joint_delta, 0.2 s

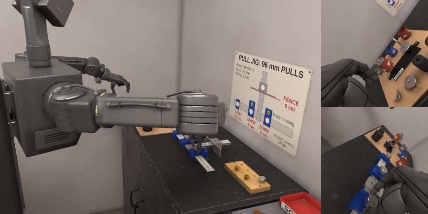R joints 99 54 -115 96 120 -41 -47, 527 -185 82, 3 0 -100, 31 95 1, 15, tips 12 20 105, 14 57 106, 6 37 59, -8 34 53, -17 33 48. L joints 99 90 -104 118 61 -37 18, 513 379 161, 32 12 -94, -90 36 -26, 53, tips 12 -6 104, 20 -72 105, 5 -72 106, -8 -34 56, -18 -33 50. Torso joints 767. Base. Camera -132 -867 561, 55 77 -33, 81 -58 2

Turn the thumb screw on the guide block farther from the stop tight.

R500500500500500500500493t487506500i513495500m500500499r500500500l500500500 Lt500500500i500500500m500500500l500500500
